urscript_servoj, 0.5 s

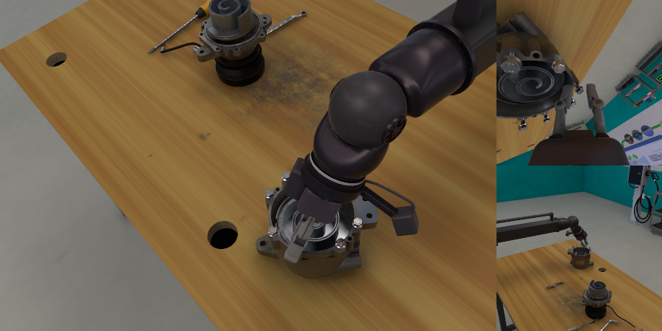R joints -86 311 311 0 -60 58, 137 1196 125, 4 50 -87, -49 77 42, 22. Torso joints 554. Camera -48 1348 628, 51 -30 -81, -65 -75 -13
servoj([-1.4991, 0.311, 0.311, -0.0081, -1.0505, 1.0056])
rq_move(176)
set_torso([0.554])

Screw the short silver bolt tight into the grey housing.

servoj([-1.4981, 0.311, 0.311, -0.0004, -1.0524, 0.0462])
